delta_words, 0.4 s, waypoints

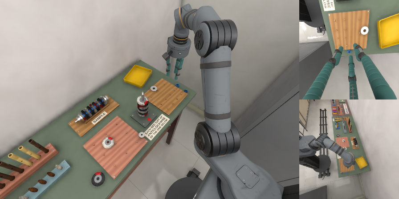R 141 576 608, 0 100 -1, -100 0 3, 41. Base. Camera 726, 2 80 60, 100 -2 0

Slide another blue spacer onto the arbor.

R right 59 down 96 away 64 tipaway 0 B500500500
